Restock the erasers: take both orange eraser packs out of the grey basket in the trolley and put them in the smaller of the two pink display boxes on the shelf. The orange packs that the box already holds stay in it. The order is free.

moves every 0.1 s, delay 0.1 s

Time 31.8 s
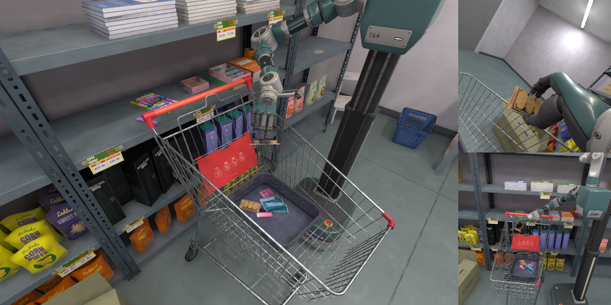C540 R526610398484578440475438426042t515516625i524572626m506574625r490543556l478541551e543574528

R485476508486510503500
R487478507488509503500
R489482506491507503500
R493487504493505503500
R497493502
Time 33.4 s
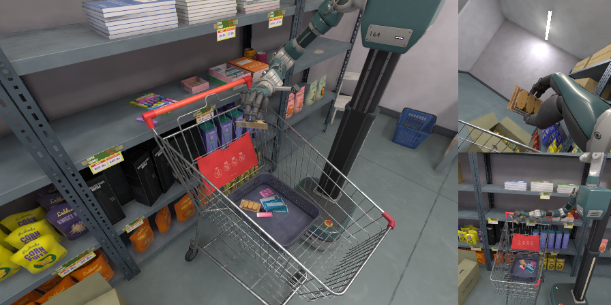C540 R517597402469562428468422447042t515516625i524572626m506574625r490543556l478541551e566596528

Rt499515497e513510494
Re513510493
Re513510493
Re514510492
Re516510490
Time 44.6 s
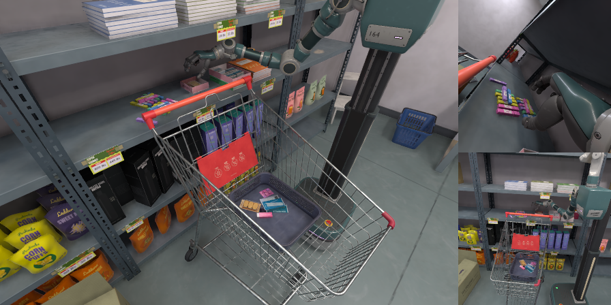C540 R457604519440572466441431458062t515508624i524586626m507585625r490540566l478539559e578601533

R517481452489490507500
R517484451491490506500
R517487449493490504500
R516490448495490501500
R516492447497490499500
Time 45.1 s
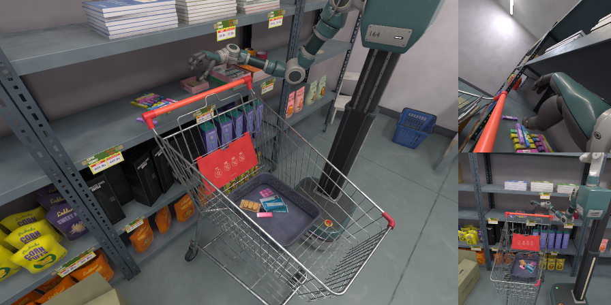C540 R465595491441558444456419462062t515508624i524586626m507585625r490540566l478539559e580605521

R516495447499491497500
R516497447502491496500
R516499447503491495500
R515502447505491493500
R515503446506491492500
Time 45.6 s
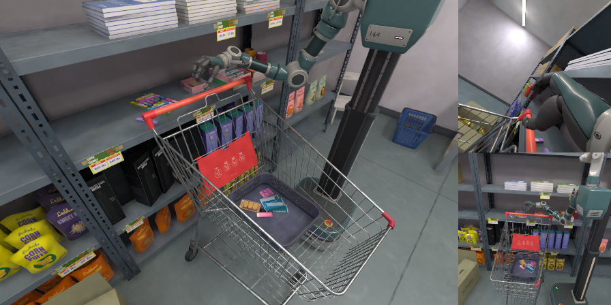C540 R472594463455563436458422454062t515508624i524586626m507585625r490540566l478539559e579606516

R515504446508492492500e486496486
R515505446509492492500e484495482
R515506446510492492500e482493480
R514507447511492491500e480490478
R514508450511493492500e480490476
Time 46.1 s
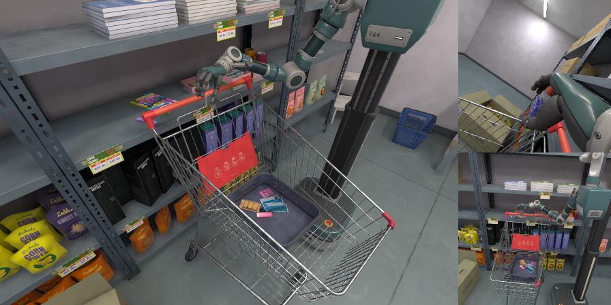C540 R480597435475578442455438436062t515508624i524586626m507585625r490540566l478539559e570603507

R512506456510494493500e482490476
R510505466508495495500
R508502476505496496500
R506501487503498498500
hold
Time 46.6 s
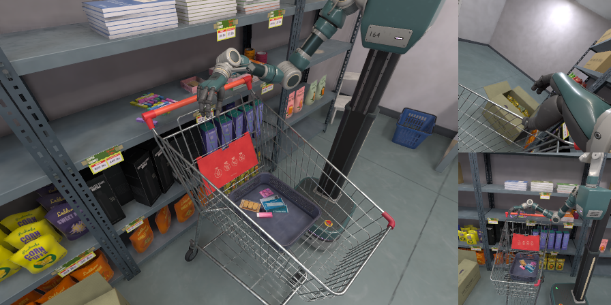C540 R485601416489587453456453424062t515508624i524586626m507585625r490540566l478539559e564599498

hold
hold
hold
hold
R501500500
hold
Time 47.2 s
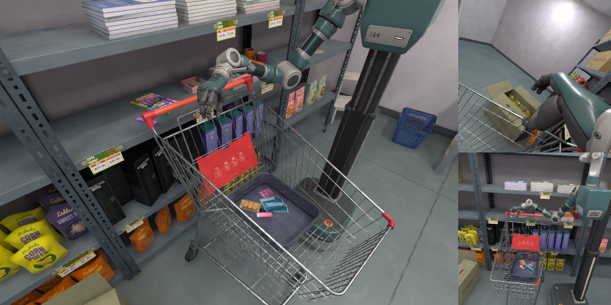C540 R485601416489588453456453423062t515508624i524586626m507585625r490540566l478539559e564599498

R501500500
hold
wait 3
R503499498
R504500494500500499500
R506501489501500499500e496497498
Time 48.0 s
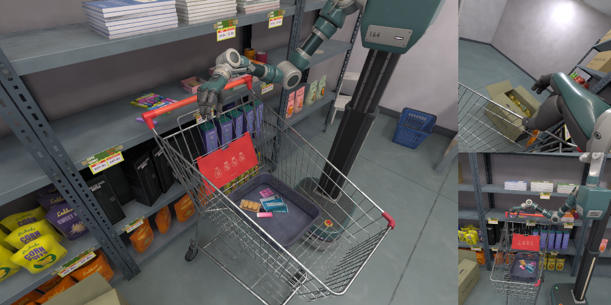C540 R485601415489588453456453423062t515508624i524586626m507585625r490540566l478539559e564599497

R509502485502500498500e495496499
R511502481503500498500e494495498
R513504478503500497500e493495496
R515505475503500497500e493494495
R518507473504500497500e493494495
